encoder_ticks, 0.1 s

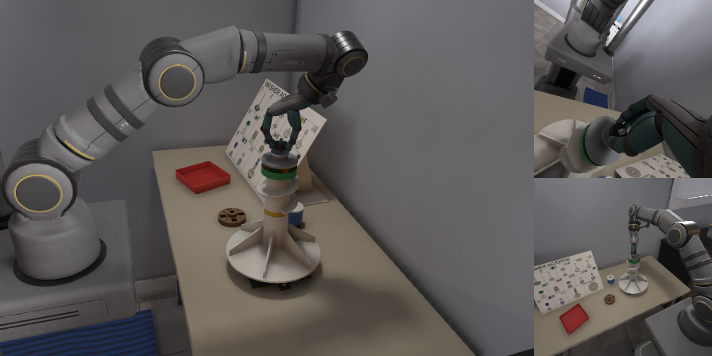R joints 2 45 10 49 19 114 -134, 485 72 311, 0 0 -100, -81 59 0, 20, tips 14 22 104, 18 55 105, 3 56 105. Torso joints 499. Base. Camera 193 -678 657, 30 83 -47, 95 -31 5
2073,2554,2157,2608,2261,3346,519,20,14,22,104,18,55,105,3,56,105,499,0,0,2048

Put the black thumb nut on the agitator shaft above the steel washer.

2073,2488,2092,2713,2352,3252,614,5,12,40,99,17,46,102,4,48,102,499,0,0,2048
